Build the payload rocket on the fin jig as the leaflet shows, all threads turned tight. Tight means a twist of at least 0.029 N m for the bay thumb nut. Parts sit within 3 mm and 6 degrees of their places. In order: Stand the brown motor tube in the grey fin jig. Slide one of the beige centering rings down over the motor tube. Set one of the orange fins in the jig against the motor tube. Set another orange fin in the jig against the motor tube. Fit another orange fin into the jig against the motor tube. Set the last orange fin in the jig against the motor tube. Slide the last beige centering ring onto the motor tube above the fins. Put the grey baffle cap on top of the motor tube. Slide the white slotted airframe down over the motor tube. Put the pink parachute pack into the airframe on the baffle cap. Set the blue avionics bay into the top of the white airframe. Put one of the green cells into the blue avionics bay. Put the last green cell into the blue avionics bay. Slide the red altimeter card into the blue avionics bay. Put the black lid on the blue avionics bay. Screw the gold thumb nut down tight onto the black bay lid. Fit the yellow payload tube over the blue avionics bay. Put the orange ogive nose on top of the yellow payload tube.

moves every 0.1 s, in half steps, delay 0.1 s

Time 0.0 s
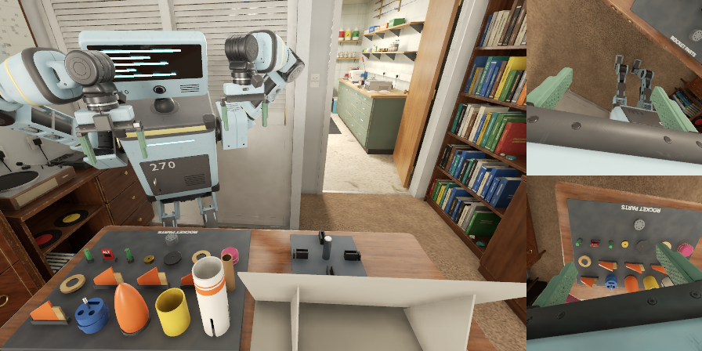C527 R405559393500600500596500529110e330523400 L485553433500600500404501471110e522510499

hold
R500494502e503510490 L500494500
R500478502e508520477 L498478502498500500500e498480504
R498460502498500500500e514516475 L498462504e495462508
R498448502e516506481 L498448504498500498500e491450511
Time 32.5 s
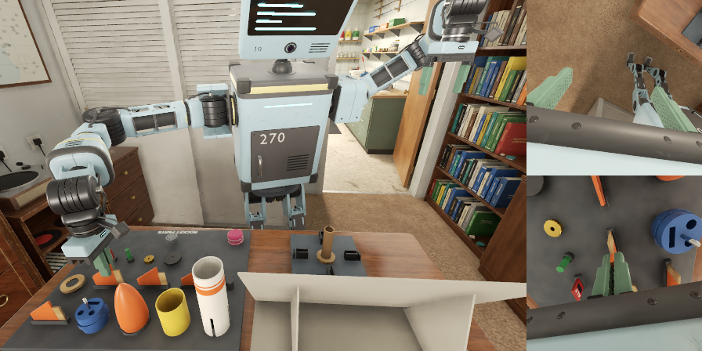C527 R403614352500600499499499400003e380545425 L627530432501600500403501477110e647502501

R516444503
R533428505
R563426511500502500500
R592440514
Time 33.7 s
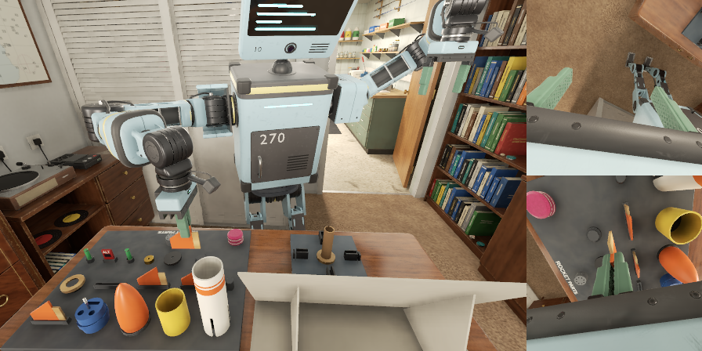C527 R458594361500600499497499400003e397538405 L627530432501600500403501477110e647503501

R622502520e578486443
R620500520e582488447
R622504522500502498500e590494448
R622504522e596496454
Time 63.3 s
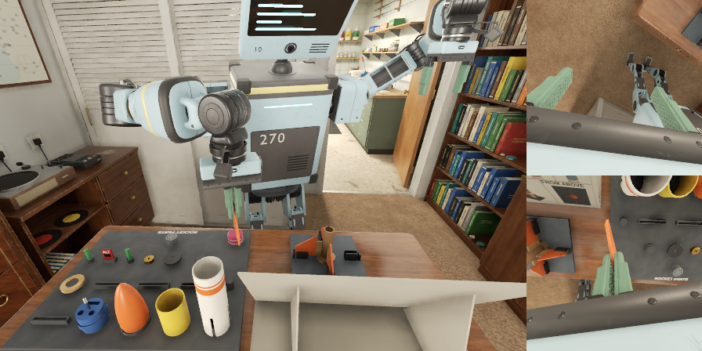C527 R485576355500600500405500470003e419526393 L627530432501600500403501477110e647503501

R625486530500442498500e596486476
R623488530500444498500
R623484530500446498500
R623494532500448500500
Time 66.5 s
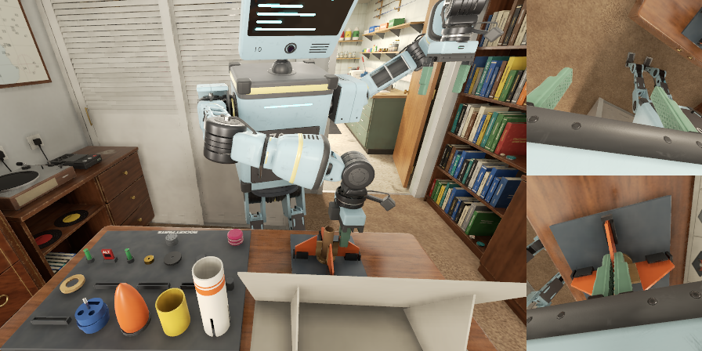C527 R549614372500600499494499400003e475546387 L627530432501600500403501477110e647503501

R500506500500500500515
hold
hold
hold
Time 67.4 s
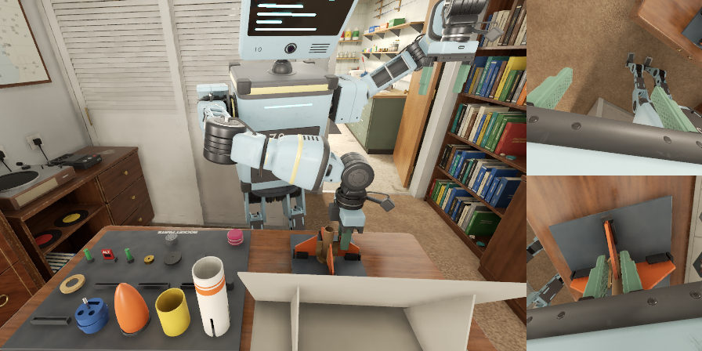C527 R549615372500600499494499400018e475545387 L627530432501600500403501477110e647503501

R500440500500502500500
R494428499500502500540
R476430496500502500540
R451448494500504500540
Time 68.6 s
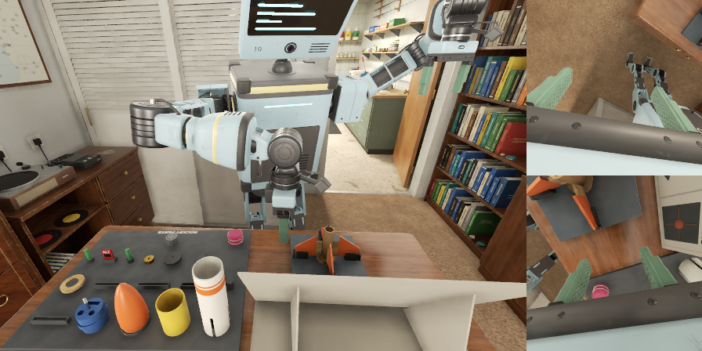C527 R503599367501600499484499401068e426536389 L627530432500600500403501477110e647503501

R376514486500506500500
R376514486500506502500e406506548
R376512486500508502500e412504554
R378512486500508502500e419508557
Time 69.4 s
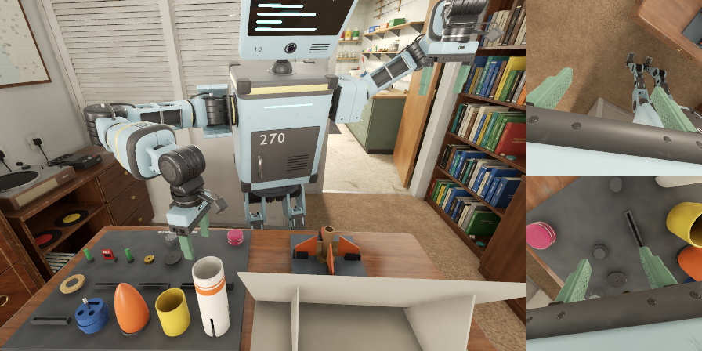C527 R450605361501600500474500404068e390541412 L627530432501600501403501477110e647503501

R376514486500508502500
R376514486500508502500
R376514486500506502500
R376512486500506500500
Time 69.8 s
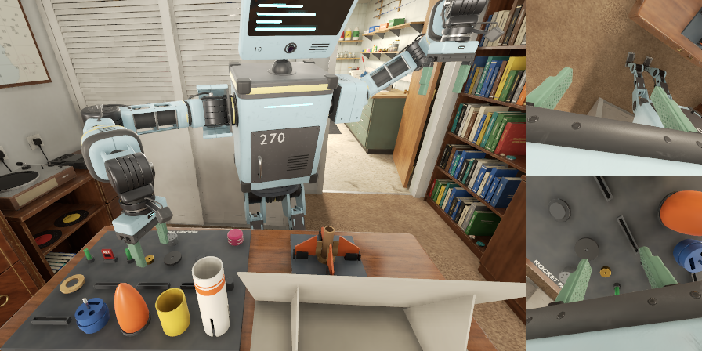C527 R423608358500600500468500405068e381544424 L627530432501600500403501477110e647503501

R378512486500506500500
R378514486500506502500
R380514486500506502500
R382516486500506502500
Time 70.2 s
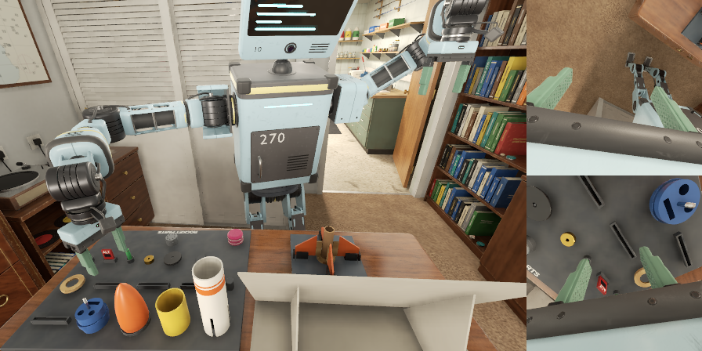C527 R397610355500600500464500407068e378545429 L627530432501600500403501477110e647503501

R405526488
R431538492498504500500e503500492
R463540495
R488532497
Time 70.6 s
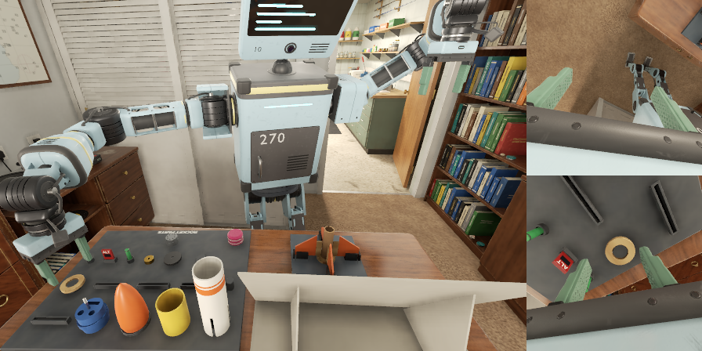C527 R378617353500600500461500408068e379546428 L627530432501600501403501477110e647503501

R500518500
hold
R500500500
hold
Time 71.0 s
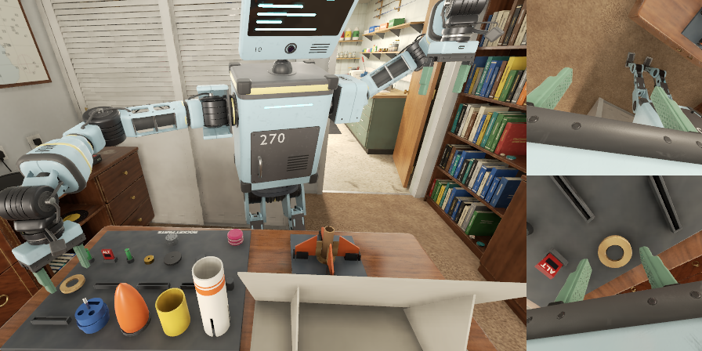C527 R378620353500600500461500408068e379546428 L627530432501600500403501477110e647503501

R500504500
R502516500
R502528498
R500530498
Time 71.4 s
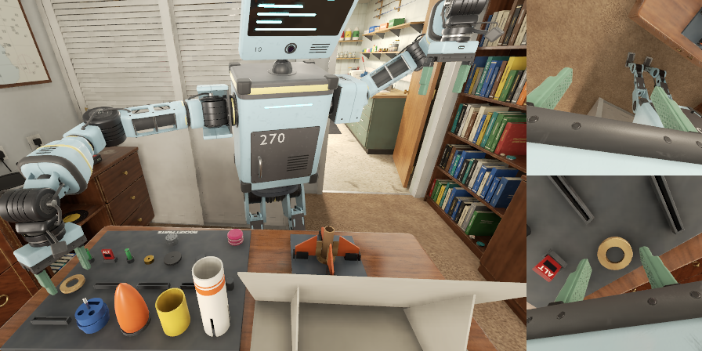C527 R378623352500600500461500408068e379547427 L627530432501600500403501477110e647503501

R500524498
R500514500
hold
hold
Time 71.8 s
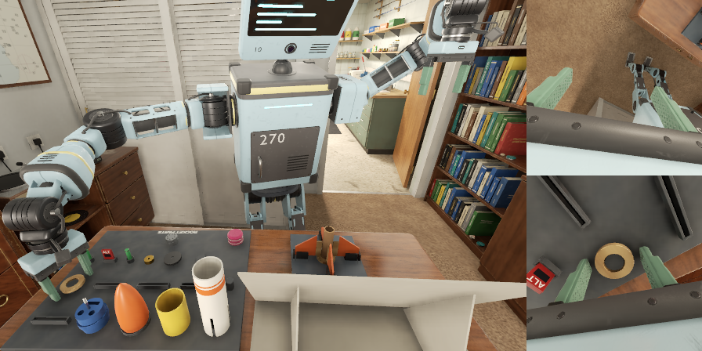C527 R378627352500600500461500408068e380548426 L627530432501600500403501477110e647503501

R500498500500500500472
hold
hold
hold
hold
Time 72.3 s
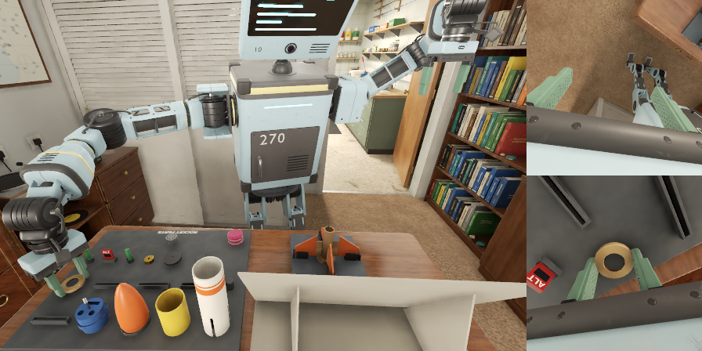C527 R378627352500600500461500408046e380548426 L627530432501600500403501477110e647503501

hold
R500500500500500500492
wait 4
R500498500
R500494500
R500490500
R502486500
R504476500500502500500
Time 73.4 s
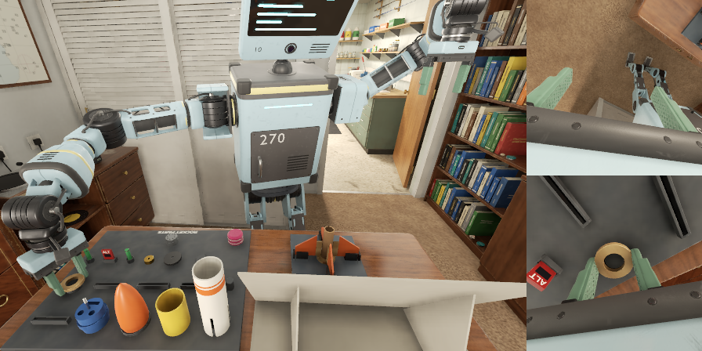C527 R378625352500600500461500408046e380547426 L627530432501600500403501477110e647503501

R510464501
R534454503500504502500
R563448507502506502500
R593456510502508504500
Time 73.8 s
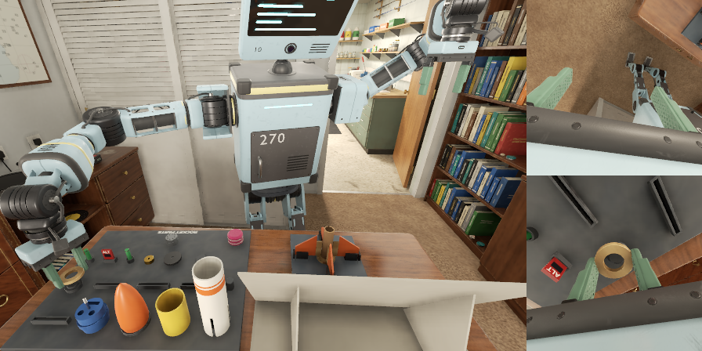C527 R383617353499600500459499409046e378546428 L627530432501600500403501477110e647503501

R616470514502508504500
R624480516502508502500
R626482513502508502500e518488470
R624484516504510502500e525486460
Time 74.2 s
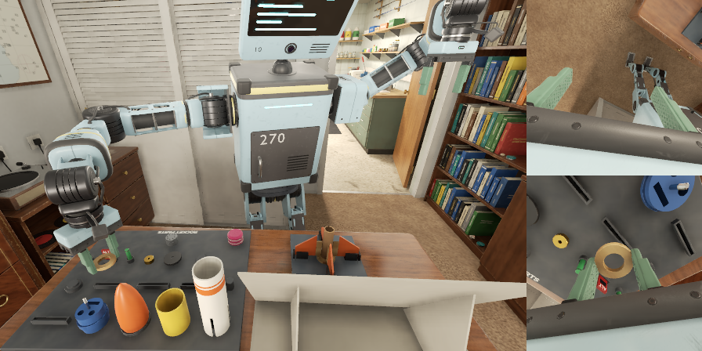C527 R407610356497600501453499412046e380544425 L627530432501600501403501477110e647503501

R626482515504510502500e532486451
R624486516504510504500e538488447
R626482513502510504500e545486442
R626482513502510504500e555486437
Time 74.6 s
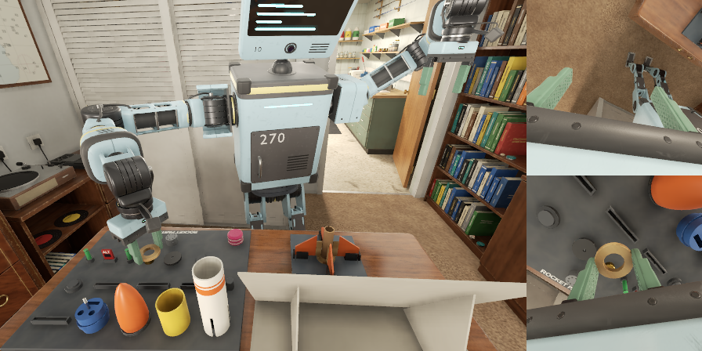C527 R430607359494600503448500415046e386542417 L627530432501600501403501477110e647503501

R624482516502510504500e561486437
R626482515502512502500e571484436
R624482516504512502500
R624482516504510502500
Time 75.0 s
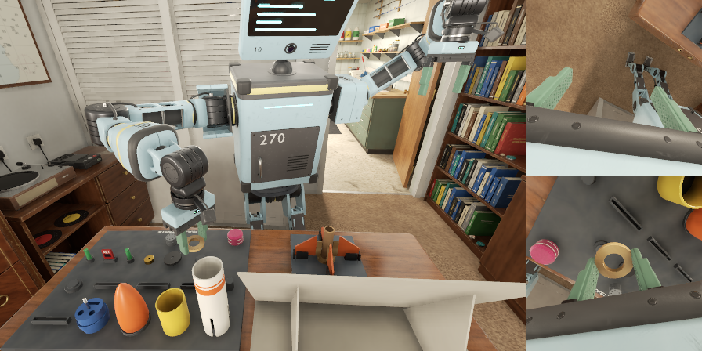C527 R461603362492599506440500420046e404538400 L627530432501600501403501477110e647503501

R622484516502510504500
R624482516502510504500
R624482514504510502500e605484459
R624484514502510502500
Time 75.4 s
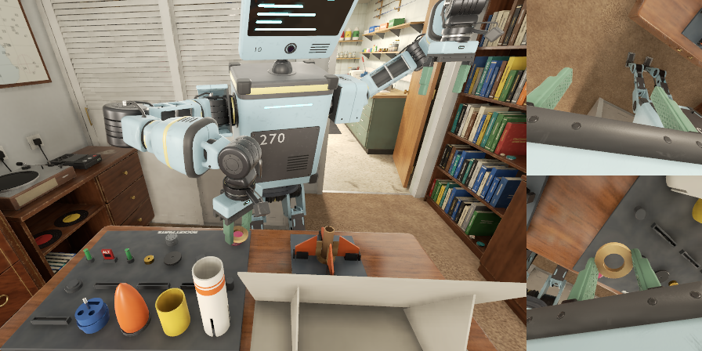C527 R484599365489599508435500424046e419536391 L627530432501600501403501477110e647503501

R626482515502510502500
R624484518502508502500
R624482514502508502500
R620484514502508502500
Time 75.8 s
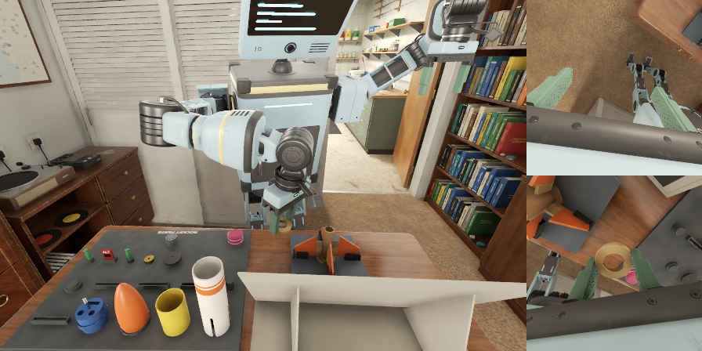C527 R514595369488599512430500429046e451534385 L627530432501600501403501477110e647502501

R612488515502506502500
R593502512502506502500
R567518508
R536528503500504500500
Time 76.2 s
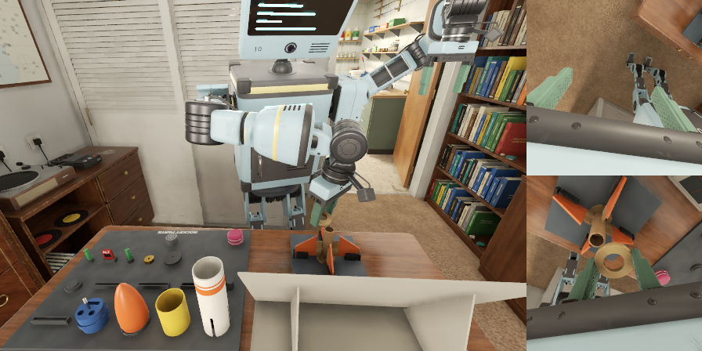C527 R537594372487598514426500433046e471536386 L627530432501600500403501477110e647502501

R512530501
R500520500
hold
hold
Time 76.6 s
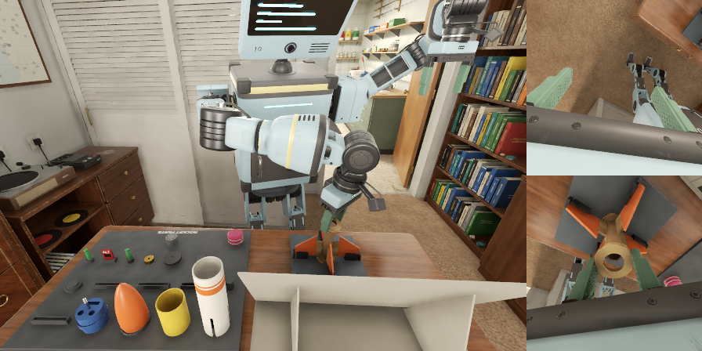C527 R540599372487598514425500434046e473538387 L627530432501600500403501477110e647502501

R500500500
R500502500
R500508500
R498516500
R498516500498500500500
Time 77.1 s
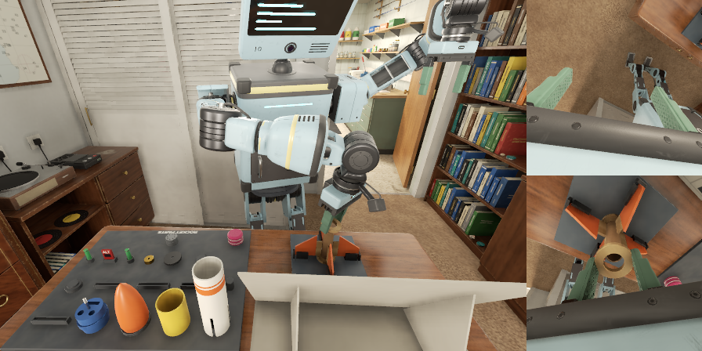C527 R540600372487598514425500434046e473539387 L627530432501600500403501477110e647502501

R500512500
R500506502
hold
R498500502
